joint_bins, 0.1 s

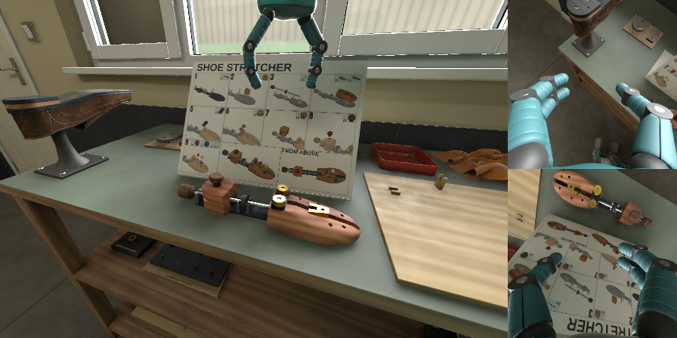R joints 117 44 -94 71 -67 84 138, 567 -106 234, -1 1 -100, 0 100 1, 83, tips 0 -54 146, 12 45 146, -12 46 146. L joints 60 87 -31 126 -117 84 -21, 507 349 259, 60 16 -79, 26 -97 0, 69, tips 0 44 145, 12 -43 147, -12 -43 147. Torso joints 459. Base. Head -7 28. Camera 197 -11 254, 88 -11 -46, -12 -99 0

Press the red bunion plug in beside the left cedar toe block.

127 142 129 135 124 125 116 131 128 130 128 128 123 122 128 124 122 128 128 128 128 128 128 128 141 128 128 128 128 128 128 128 128 128 128 128 128 128 128 128
